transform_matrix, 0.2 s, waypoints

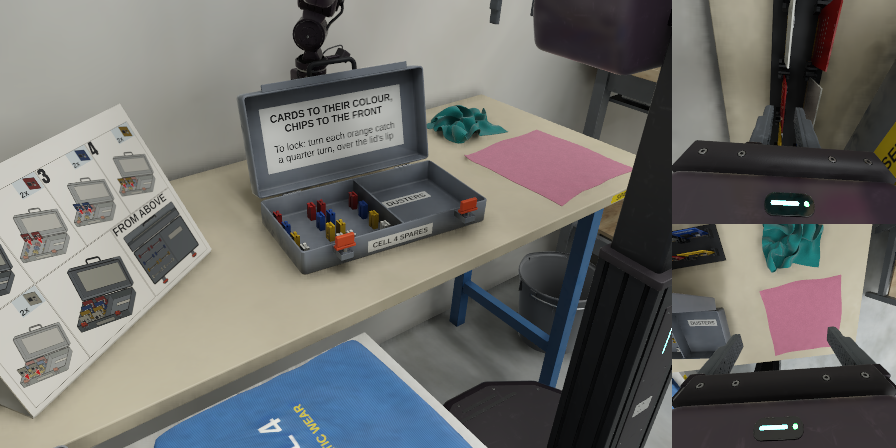R 417 -154 328, 0 0 -100, 0 -100 0, 110. L 588 255 100, 0 0 -100, -100 -5 0, 26. Base. Camera -532 871 638, 73 -44 -53, -52 -86 0
right matrix: 1.000 -0.001 -0.002 0.417 -0.001 -1.000 -0.001 -0.154 -0.002 0.001 -1.000 0.328; gripper: 0.110
left matrix: 0.049 -0.999 -0.002 0.588 -0.999 -0.049 0.000 0.255 0.000 0.002 -1.000 0.100; gripper: 0.026
base: 0.000 0.000 0.000

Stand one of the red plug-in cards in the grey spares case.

right matrix: 1.000 -0.001 -0.001 0.417 -0.001 -1.000 -0.001 -0.154 -0.001 0.001 -1.000 0.328
left matrix: 0.049 -0.999 -0.001 0.589 -0.999 -0.049 0.000 0.255 0.000 0.001 -1.000 0.085
